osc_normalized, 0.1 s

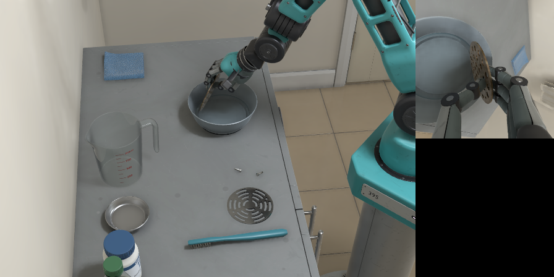R 157 -475 112, 17 -62 -77, 21 -74 64, 0, tips 0 -4 119, 19 6 122, 0 6 122, -19 6 123. Camera 1166 346 1248, -54 -45 -72, -64 77 -1

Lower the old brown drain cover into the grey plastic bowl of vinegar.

[-0.001, 0.004, -0.035, 0.000, 0.000, 0.000, 1.00, 0.000, -0.032, 0.016, 0.000, 0.033, 0.020, 0.000, 0.031, 0.018, 0.000, 0.037, 0.021]
